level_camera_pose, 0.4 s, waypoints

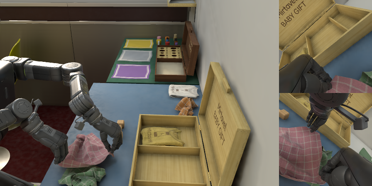R -295 657 758, 0 100 0, 100 0 -8, 0, tips 13 46 124, 22 49 125, 3 48 126, -13 47 122, -27 49 110. L -118 699 845, 1 100 1, -100 0 10, 0, tips 15 -39 125, 21 -49 125, 3 -52 126, -13 -47 122, -28 -49 109. Base. Camera 1561, -1 47 88, 100 1 0
R426664439500600500600500492000t500500500i500500500m500500500r500500500l500500500 L471675461501600501400500510000t500500500i500500500m500500500r500500500l500500500 B500500500

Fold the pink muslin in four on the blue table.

R427654443500600500600500492000t506530484i497482492m502489494l500501500 L467658470500600501404500527000t504464482i497518491m501511495r500499500
